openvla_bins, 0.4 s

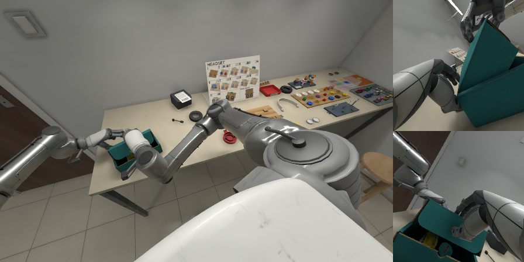R -293 54 591, -43 19 88, -46 -89 -3, 30, tips 15 29 134, 25 74 135, 7 76 135, -11 44 65. L -400 64 707, 50 34 80, -61 79 5, 50, tips 13 -18 134, 25 -83 135, 7 -84 135, -11 -43 71. Base. Camera 629, 0 -65 -76

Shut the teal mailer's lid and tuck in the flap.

128 141 141 115 135 122 83 128 125 128 128 130 129 128 129 129 128 128 131 128 128 128 128 128 128 123 128 128 128 128 128 128 128 128 128 128 128 128 128 128 128
